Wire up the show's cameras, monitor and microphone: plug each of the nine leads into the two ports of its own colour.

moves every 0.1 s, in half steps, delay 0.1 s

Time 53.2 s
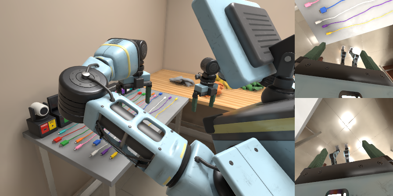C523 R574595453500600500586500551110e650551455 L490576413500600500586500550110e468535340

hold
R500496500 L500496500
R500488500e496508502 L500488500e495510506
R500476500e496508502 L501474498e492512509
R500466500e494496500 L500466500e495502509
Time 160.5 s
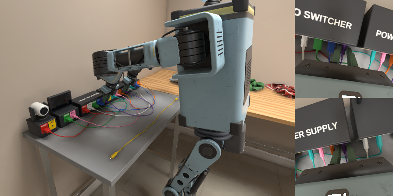C523 R462616558463591520549500587018e550535566 L436618510464591521550500587018e460538428

hold
R506492498 L504490499
R512480493500502500500 L509478494500498500500
R524464490500510500500 L518464480500488500500
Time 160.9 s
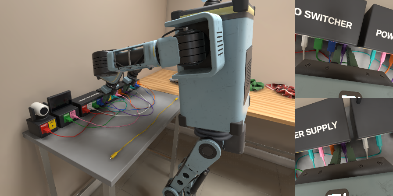C523 R463615558463591521549500587018e551533567 L437617510464591521550500587018e459537427

R539456489500520500505 L530456462500478500505
R556460490500530500500 L535458438500470500500
R569472489499536498500e529480523 L537468420498466501500e481480452
R574484492499536498500e529486523 L533484407498464501500e482488445
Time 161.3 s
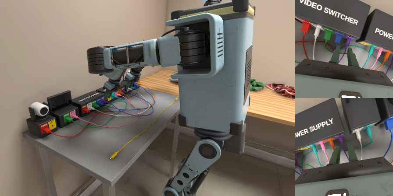C523 R473607555467591526563500578023e556529572 L443608500461591514534500594023e455532419

R578490496500536500500e532494521 L527494401500462500500e486496439
R582500499499538498500e534502521 L525504395499460498500e490504437
R582500499499538498500e533504517 L525502397498462501500e492504438
R584504499499538498500e535508516 L527504396498462501500e496508437
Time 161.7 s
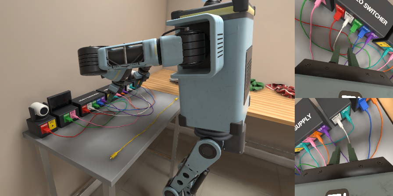C523 R489605555476591534582500558023e564529576 L449607478458591503506500600023e453532405

R582502499500538500500e534508514 L527504396500462500500e499508434
R582502499500538500500e534506514 L527504396500462500500e501506433
R584504499499538498500 L527504396498462501500e503506434
R584504499499538498500 L527502396497462499500e507506432
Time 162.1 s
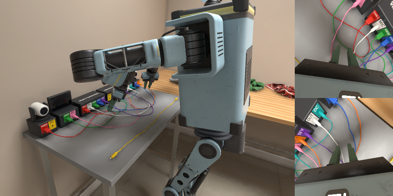C523 R507606554486591540594500533023e571530580 L455608456459591491478499598023e453534391

R582502499499538498500 L527502396499462498500e510504429
R581502497501538497500 L527502396500462500500e514502428
R583502497502536499500 L530504397498462501500e518502426
R583500497500536500500 L528502398498462501500e523498424
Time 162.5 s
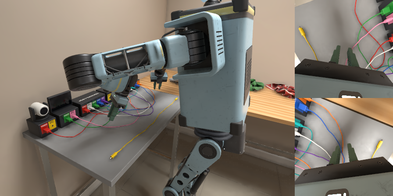C523 R525606554498591542600500505023e580532582 L461608434463591480452500588023e456534375

R583502497499538498500 L530504397500462500500e528494420
R583504497499538498500 L528504398500462500500
R581506497500538500500 L527506403500462500500
R575514498500538500500 L526514414498462501500
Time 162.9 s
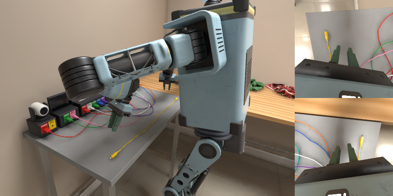C523 R543607553509591541598500478023e590534584 L467609412470591471429500571023e463533357

R566524497499536498500 L523524428497464499500
R550526497499528498500 L516526448499472498500
R533520497502520499500 L508520467500480500500
R516512498502512499500 L504512483500488500500
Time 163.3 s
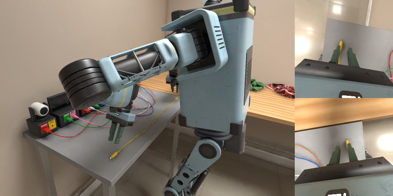C523 R556611552519591538590500456023e597537584 L472613398478591464415500552023e468533349

R506504500
hold
hold
hold
hold
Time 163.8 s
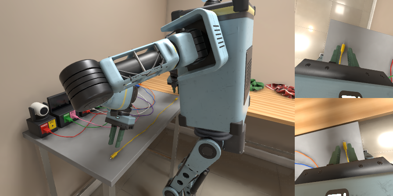C523 R557612552520590537588500452023e597537583 L472614397480591463413500549023e468533349

hold
R501508502 L500508500
R501516502 L499516498
R501526502e496506500 L499526496
R501534502e495508498 L497532497
R501538504e497512497 L499538498
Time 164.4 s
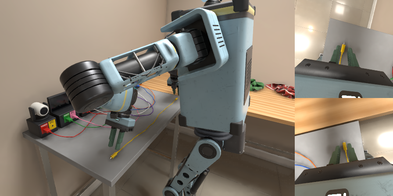C523 R557616553520590537588500452023e596539583 L472618396480591463413500549023e468535350

R501536502 L500538500
R501532502 L499532498
R500522500 L499520498
L500510500e496500506
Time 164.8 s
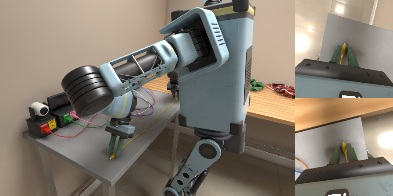C523 R557624553520590537588500452023e595542582 L471625396480591463413500549023e467538351

R500504500
hold
R500500500
R500500500498500501477 L500500500500500500477
